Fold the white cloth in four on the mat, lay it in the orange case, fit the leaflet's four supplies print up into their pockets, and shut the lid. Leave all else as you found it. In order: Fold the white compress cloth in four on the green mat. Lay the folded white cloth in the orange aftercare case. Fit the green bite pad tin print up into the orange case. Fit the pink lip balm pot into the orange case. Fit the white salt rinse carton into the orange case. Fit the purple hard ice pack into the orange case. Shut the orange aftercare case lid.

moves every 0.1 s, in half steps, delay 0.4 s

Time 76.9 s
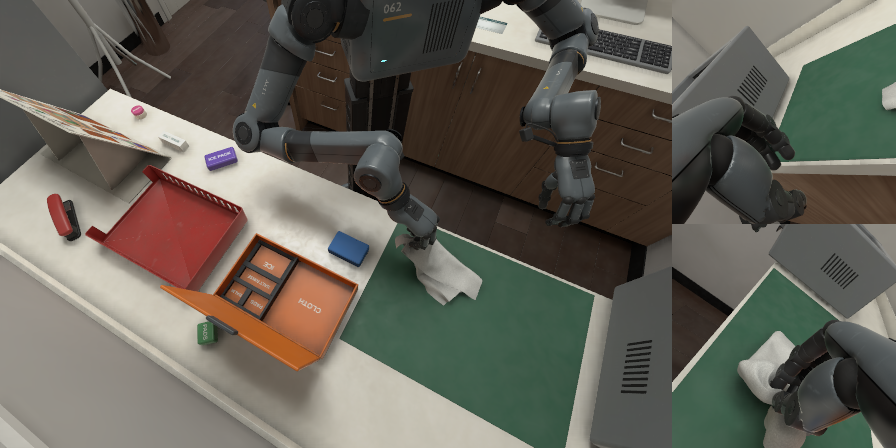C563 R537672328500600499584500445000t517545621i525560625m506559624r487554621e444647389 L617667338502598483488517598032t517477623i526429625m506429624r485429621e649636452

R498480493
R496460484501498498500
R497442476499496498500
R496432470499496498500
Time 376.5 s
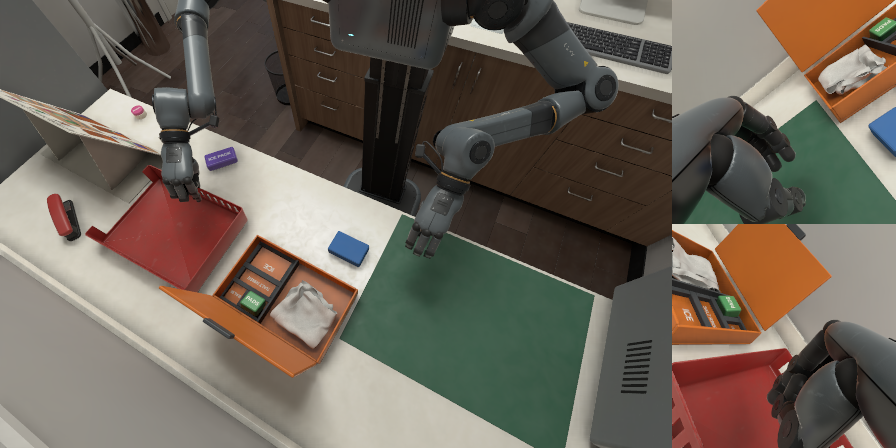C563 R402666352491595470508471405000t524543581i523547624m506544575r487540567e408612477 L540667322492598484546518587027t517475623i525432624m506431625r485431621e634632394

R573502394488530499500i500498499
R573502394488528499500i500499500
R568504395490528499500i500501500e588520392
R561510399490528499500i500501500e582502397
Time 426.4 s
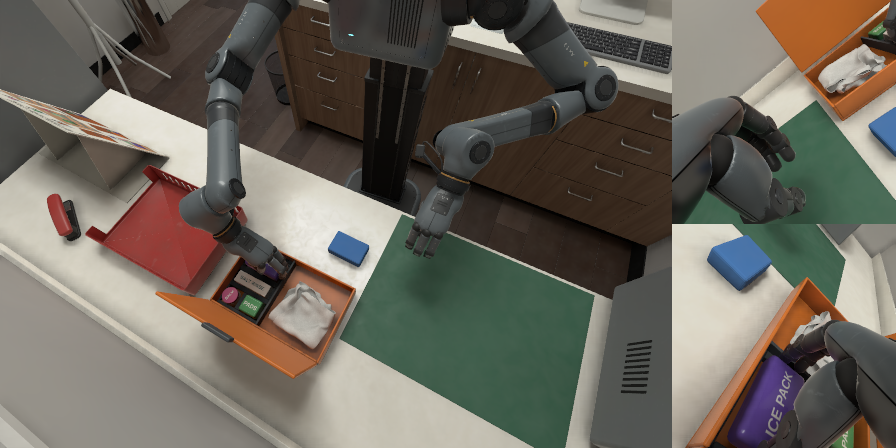C563 R444687318491599493587504451091t517493622i528599625m506602625r486542557e430628418 L540667322492598484546518587027t517475623i525432624m506431625r485431621e634632394

R504490501e491492502
R505470504
R509450517m500511497
R518436539m500488503
R523440549m500483504
R521456542t500504500m500485503
R513476527t499504500
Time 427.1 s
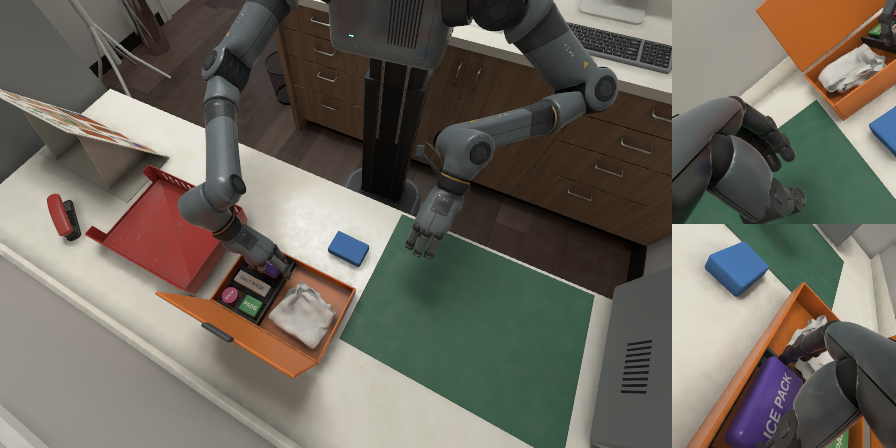C563 R445683319491599493587504451096t519489622i528597626m506621621r486542557e428627418 L540667322492598484546518587027t517475623i525432624m506431625r485431621e634632394

R505490510
R502498501t498504501
hold
hold
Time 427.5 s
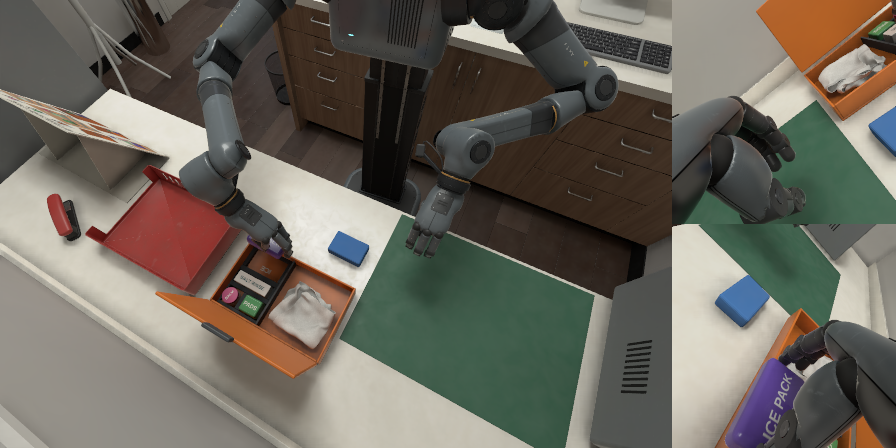C563 R449672328491599493587505451095t519489621i528596626m506604625r486542557e422626427 L540667322492598484546518587027t517475623i525432624m506431625r485431621e634632394

hold
hold
hold
hold
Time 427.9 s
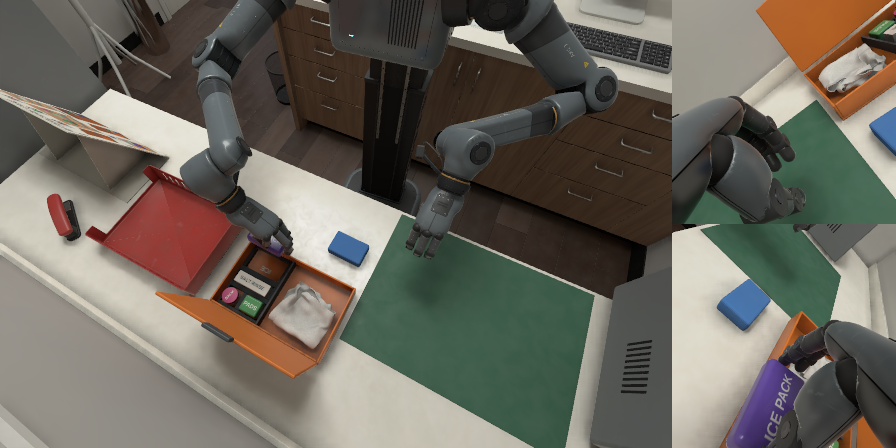C563 R450672328491599494587505451094t517488621i528596626m506603625r486542557e421626428 L540667322492598484546518587027t517475623i525432624m506431625r485431621e634632394

hold
hold
hold
hold
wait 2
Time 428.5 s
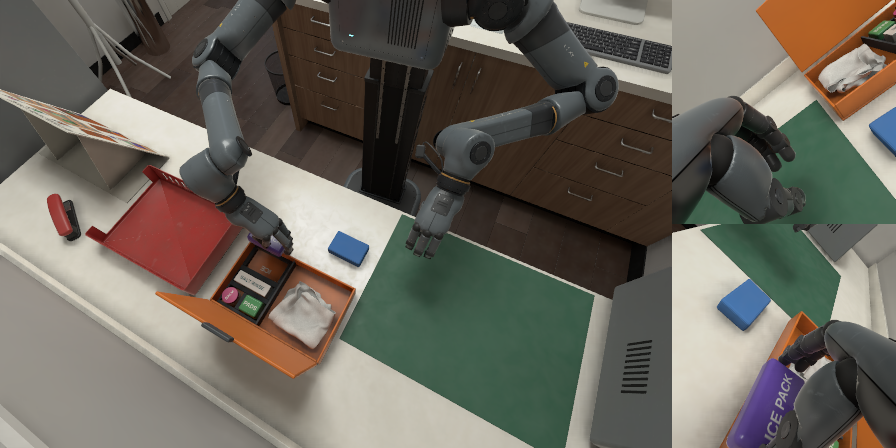C563 R449671328491599494587505451094t517489622i528596626m506603625r486542557e421626428 L540667322492598484546518587027t517475623i525432624m506431625r485431621e634632394

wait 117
R493502490
R486506477
R482510468
R481512465499500502500
R482516470
R486522477
R491526487
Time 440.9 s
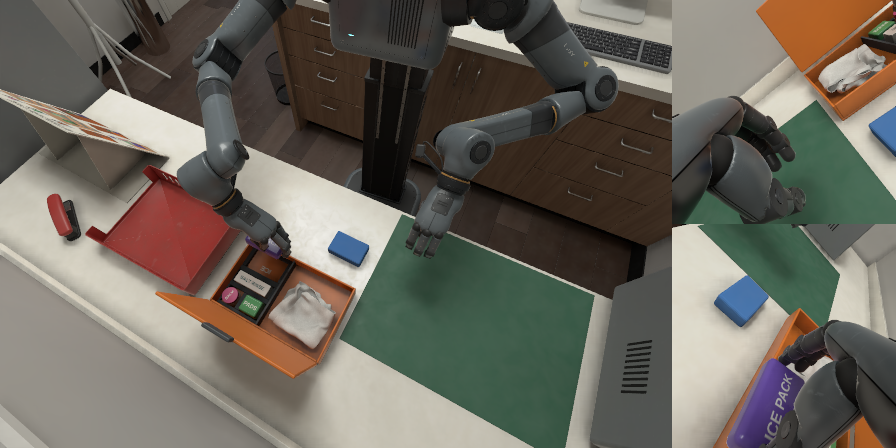C563 R447673325491599494587505451094t517489622i528596626m506603625r486542557e423625424 L540667322492598484546518587027t517475623i525432624m506431625r485431621e634632394

R495522494
R499514498499500502500
hold
hold
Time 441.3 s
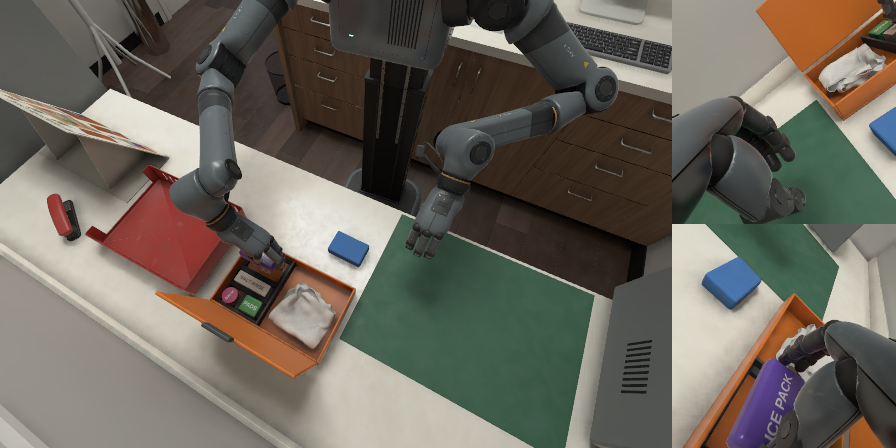C563 R444676319491599494587505451094t517489622i528596626m506603625r486542557e426625420 L540667322492598484546518587027t517475623i525432624m506431625r485431621e634632394

hold
hold
hold
hold
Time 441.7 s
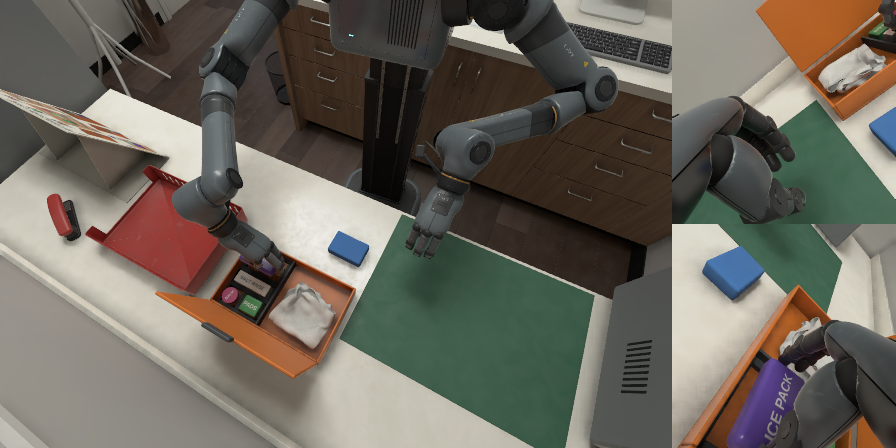C563 R443680318490599494587506451094t517489622i528596626m506603625r486542557e427625418 L540667322492598484546518587027t517475623i525432624m506431625r485431621e634632394

R500496500
hold
hold
hold
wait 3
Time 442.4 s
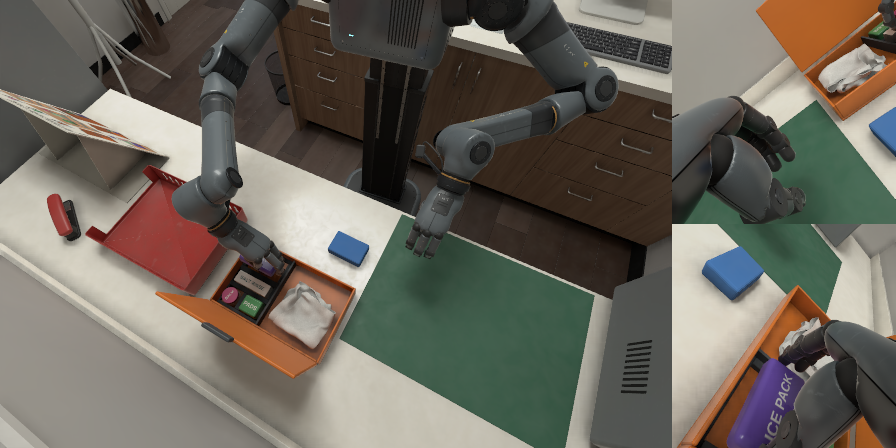C563 R443679318490599494587506451094t517489622i528596626m506603625r486542557e427625418 L540667322492598484546518587027t517475623i525432624m506431625r485431621e634632394

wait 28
R503510503499500498500
R506522502497502495500
R506524502497502495500
R502518501
R502514501
R502510501
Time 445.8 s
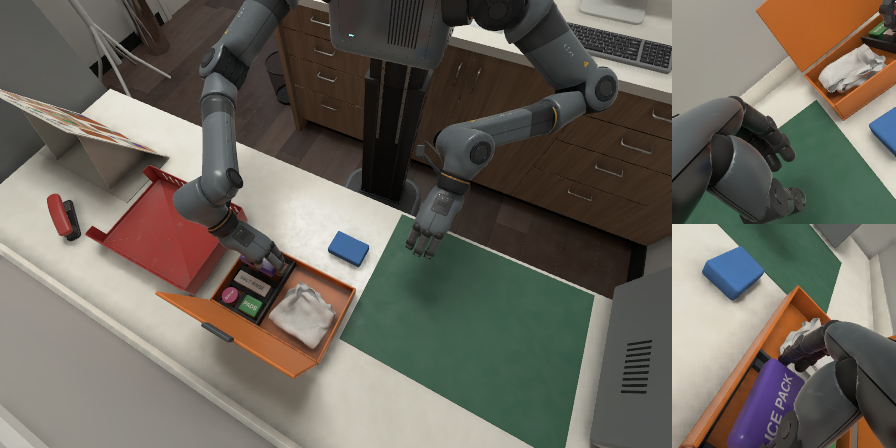C563 R444681319491599493587505451094t517489622i528596626m506603625r486542557e427626419 L540667322492598484546518587027t517475623i525432624m506431625r485431621e634632394

R502510501501500498500
R502512501
R502512501
R500512500499500496500
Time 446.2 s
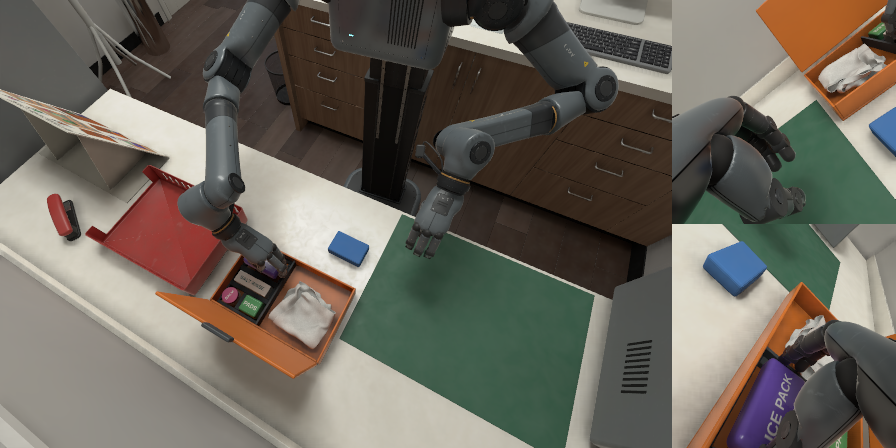C563 R444685319492599492587503450094t517489622i528596626m506603625r486542557e428628419 L540667322492598484546518587027t517475623i525432624m506431625r485431621e634632394

Rt502506501
Rt502506501
hold
hold
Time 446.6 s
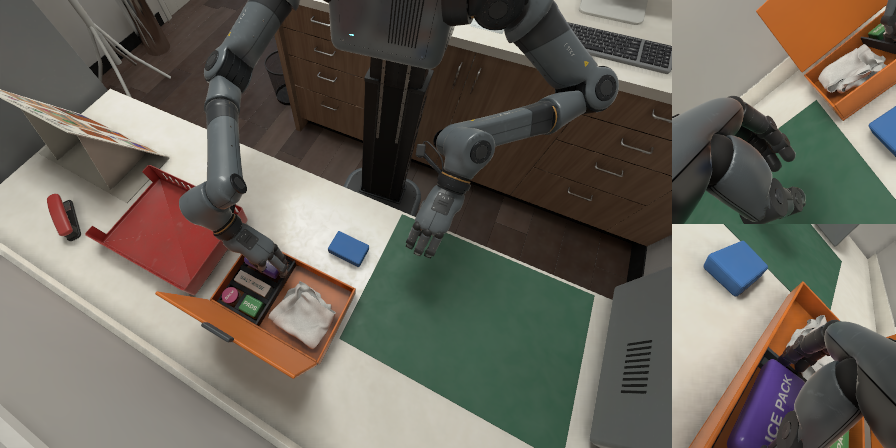C563 R445685319492599493587503450095t516487621i528595626m506603625r486542557e429628419 L540667322492598484546518587027t517475623i525432624m506431625r485431621e634632394

hold
Ri499493501
hold
hold
hold
Rt502506501
Ri499494501
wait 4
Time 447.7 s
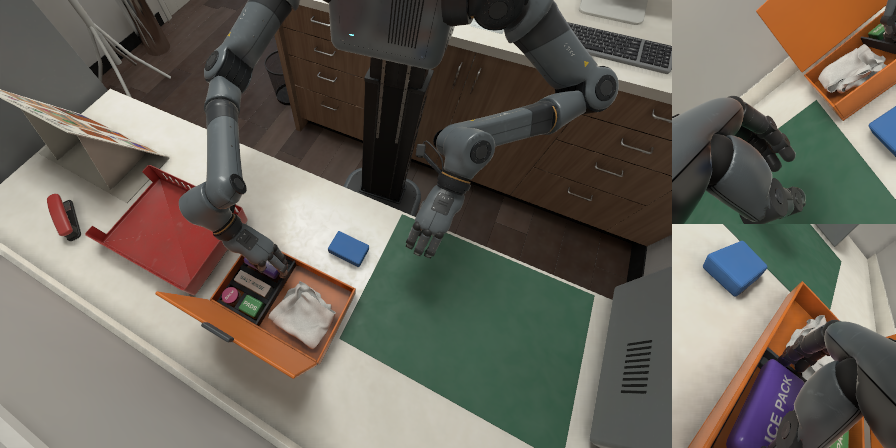C563 R445685318492599493587503450095t516487621i528595626m506603625r486542557e429628419 L540667322492598484546518587027t517475623i525432624m506431625r485431621e634632394

hold
Rt503506502i499495501
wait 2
R499510502
Ri500496500
hold
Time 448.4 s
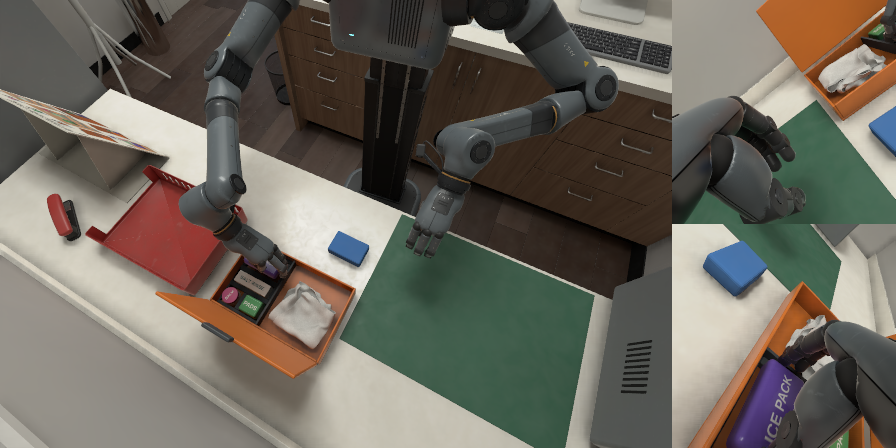C563 R445685318492599493587503450095t516487621i528595626m506603625r486542557e429628419 L540667322492598484546518587027t517475623i525432624m506431625r485431621e634632394

Rt502506501i500497500
hold
Ri500496501
Ri499495501
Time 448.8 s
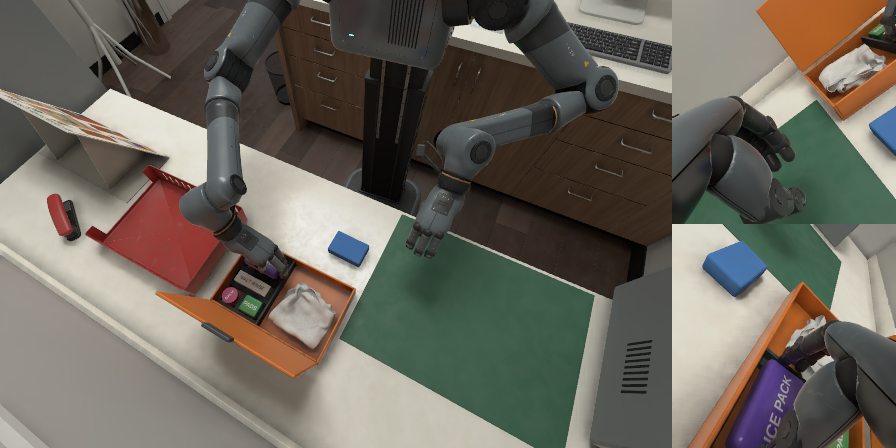C563 R445685318492599492587503451096t517487621i528595626m506603625r486542557e429628418 L540667322492598484546518587027t517475623i525432624m506431625r485431621e634632394

Rt502506501
Ri499494501
hold
Rt502506502
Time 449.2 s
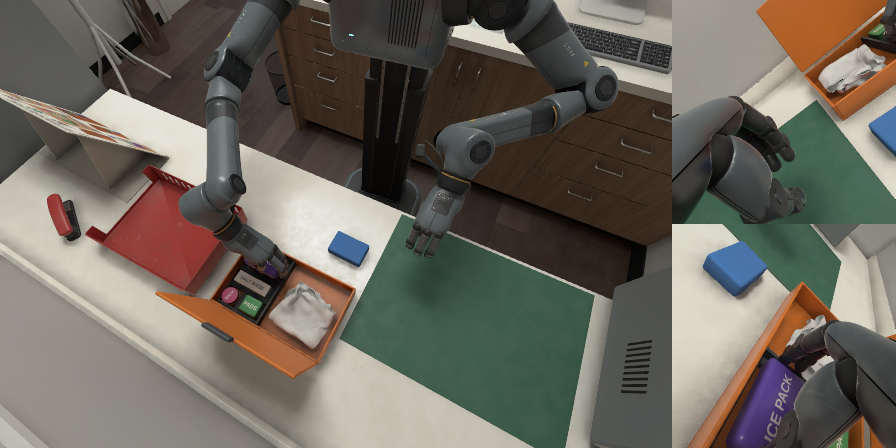C563 R445685318492599492587503451095t517487621i528596626m506603625r486542557e429628419 L540667322492598484546518587027t517475623i525432624m506431625r485431621e634632394

Ri499494501
hold
Rt502507502i499494501
hold
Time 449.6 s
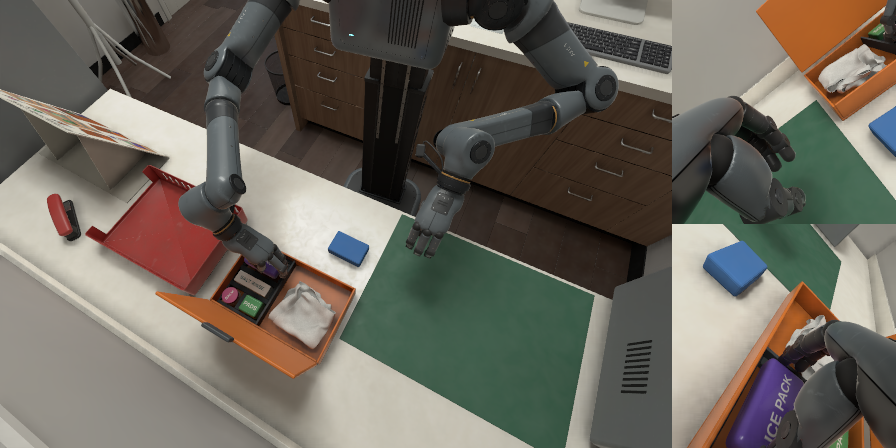C563 R445685318492599493587503450095t517487621i528595626m506603625r486542557e429628419 L540667322492598484546518587027t517475623i525432624m506431625r485431621e634632394

R499506502t502508502i499493501m500498500
R499506502t503503500i500496501m500504500r500499502
Rt503504500i500497500r500499505
Ri500498500r500499505
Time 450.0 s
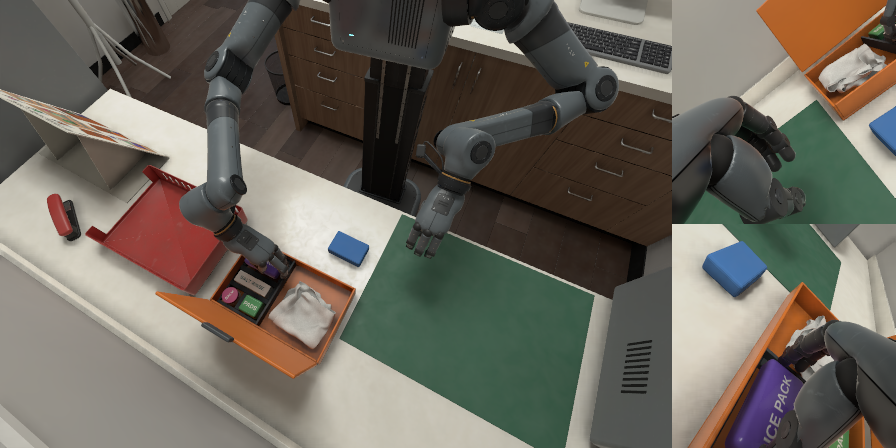C563 R445685318492599492587503451096t516486621i528594626m506603625r486542557e429628419 L540667322492598484546518587027t517475623i525432624m506431625r485431621e634632394

Rt503506502i500500499r500499506
Ri500498501r500499505
Ri500498501r500499504
Rt503507502i500502500
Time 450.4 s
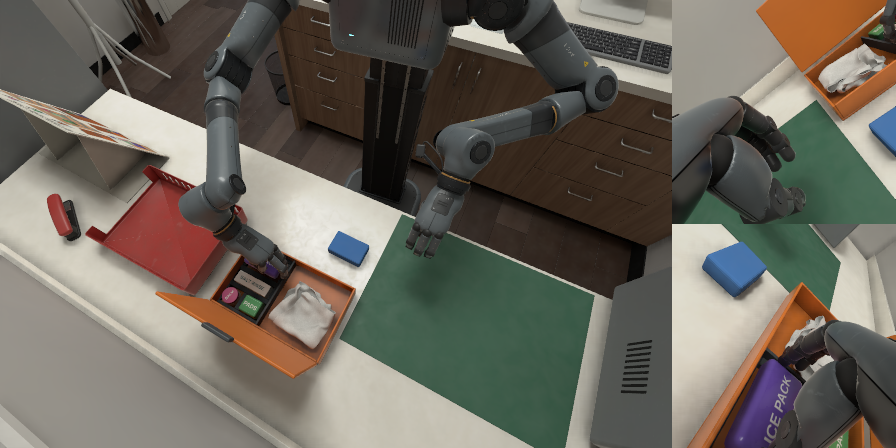C563 R445685318493599492587503451096t517486620i528594626m506606625r487541560e429628419 L540667322492598484546518587027t517475623i525432624m506431625r485431621e634632394

Ri501510498r500500501
Rt503505501i501512497r500500501
hold
hold
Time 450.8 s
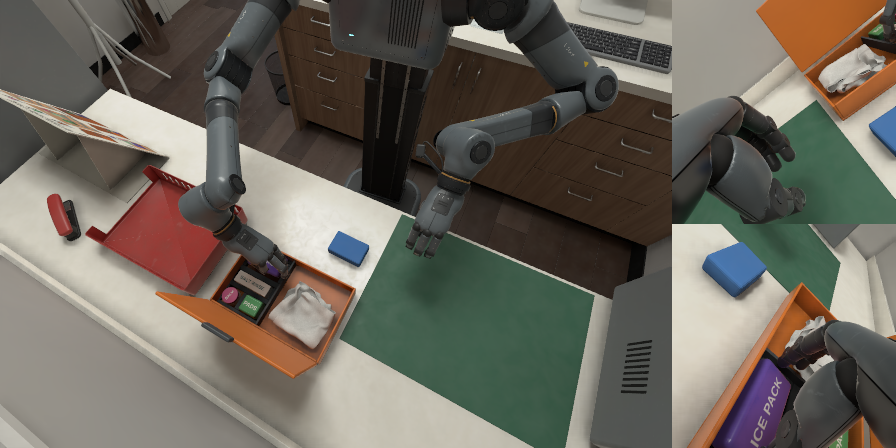C563 R445685318493599492587502451096t517486621i528594627m506606625r487540566e429628419 L540667322492598484546518587027t517475623i525432624m506431625r485431621e634632394

hold
hold
Rt502504501
hold
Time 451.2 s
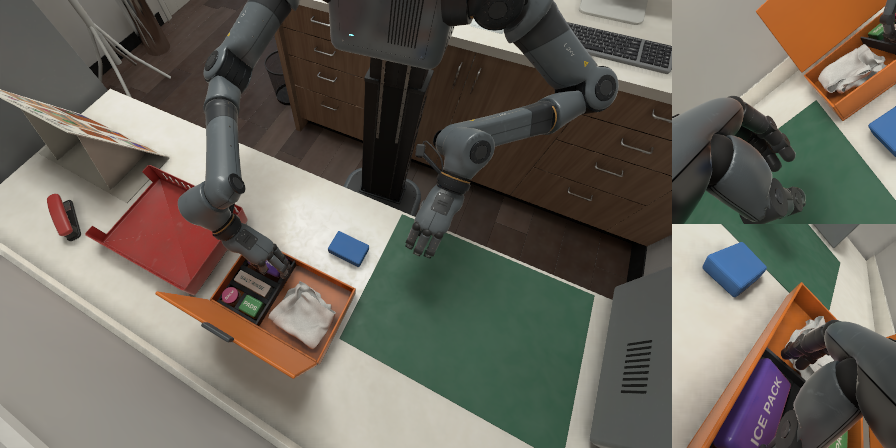C563 R445685318493599492587503451096t517488621i529606624m506606625r487540567e429628419 L540667322492598484546518587027t517475623i525432624m506431625r485431621e634632394

hold
hold
hold
hold
hold
Rt501504501
hold
hold
hold
hold
hold
hold
hold
hold
hold
hold
hold
hold
hold
hold
hold
hold
hold
hold
hold
hold
hold
Rt502504501
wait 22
R501494502
R501478502
R498464506497500489500t499498501
R499462510495500480500t498496500
R497468516495498474500
R497476518496498472500
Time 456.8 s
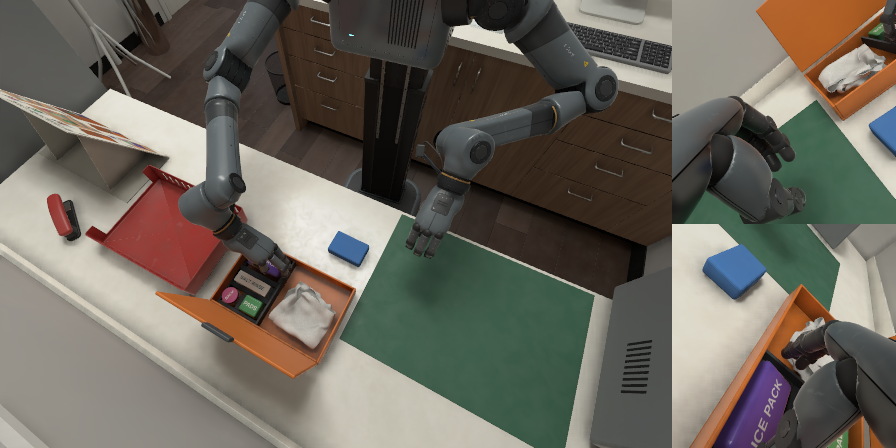C563 R445684319493599492587502451096t519491622i529606624m506606625r487540567e429628419 L540667322492598484546518587027t517475623i525432624m506431625r485431621e634632394

R499484516496498472500
R500488515496498472500e496506513
R500492508497498482500
hold
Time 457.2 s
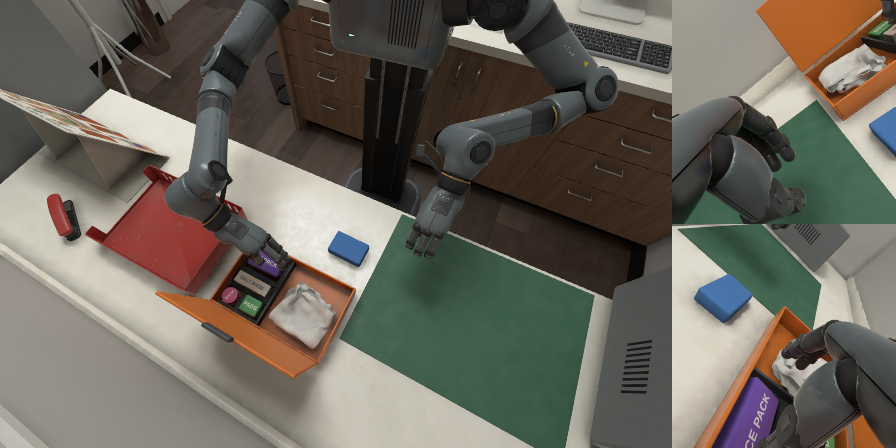C563 R445676321508599489587487452096t517487622i529606624m506606625r487540567e426628422 L540667322492598484546518587027t517475623i525432624m506431625r485431621e634632394

hold
hold
hold
hold
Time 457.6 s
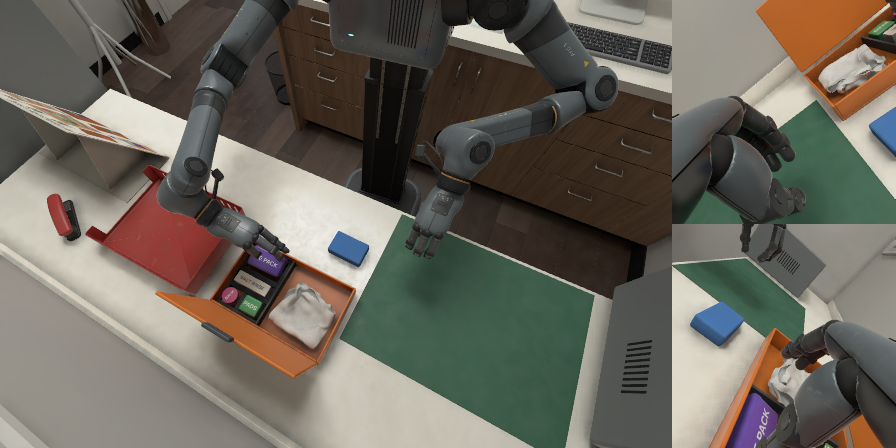C563 R446674323524596486584473453096t517487622i529606624m506606625r487540567e425629425 L540667322492598484546518587027t517475623i525432624m506431625r485431621e634632394

R499502502
R501504502
hold
R500500500
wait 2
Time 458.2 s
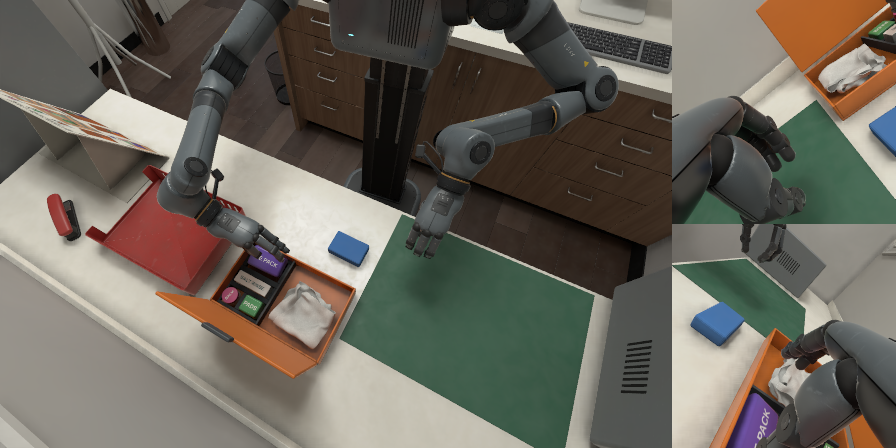C563 R446674323524596486584473453096t517487622i529606624m506606625r487540567e425629425 L540667322492598484546518587027t517475623i525432624m506431625r485431621e634632394

Rt505503501i500503499m500501500
Rt534523502i501512494m500509499r500499507
Rt557554490i502522488m500522494r500509533
Rt555580470i504532477m500532488r497550552
Rt519590454i503525480m500530484r492593532
Rt489568460i502515486m500524484r492592501
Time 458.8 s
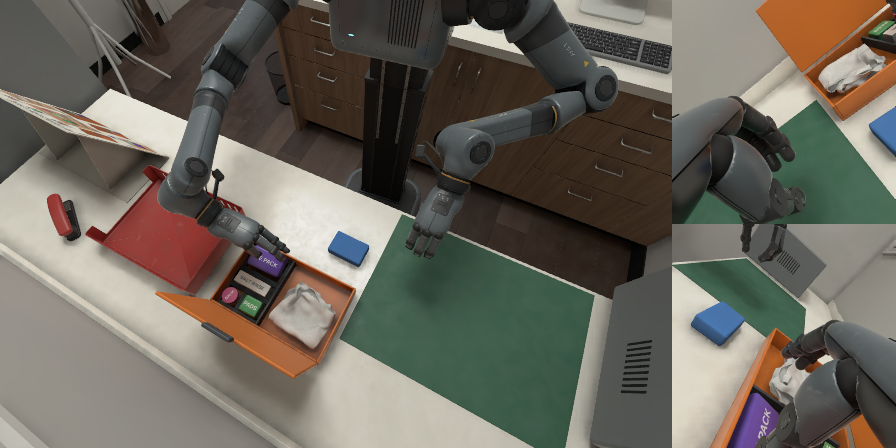C563 R446674323524596486584473453096t520488622i529607623m506607625r487540567e425629425 L540667322492598484546518587027t517475623i525432624m506431625r485431621e634632394

Ri500504495m500513489
Rt489510496i500497503m500504496
Rt495495506i497476519m500479514r500496503
Rt492480512i494444528m500432519r504455518
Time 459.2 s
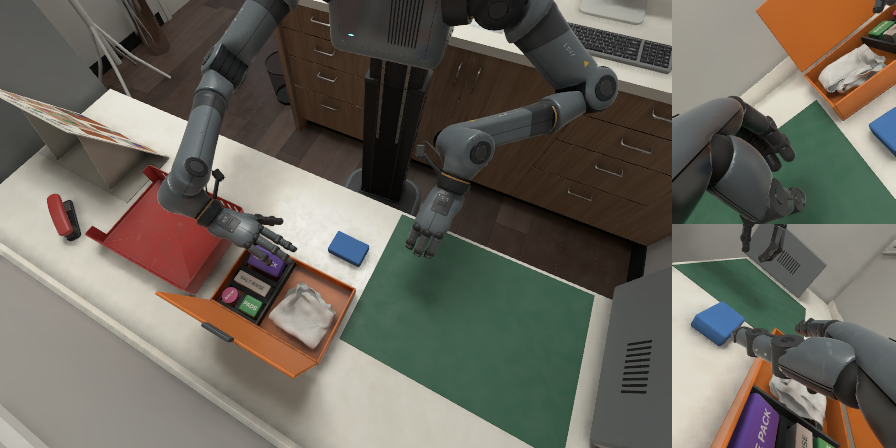C563 R446674323524596486584473453046t581577588i533638602m506642612r482605621e425629425 L540667322492598484546518587027t517475623i525432624m506431625r485431621e634632394

Rt480467511i492422521m500402488r508413499
Rt468457502i494434508m500418460r507413463
Rt468462494i496461498m500459456r504446448
Rt479478494
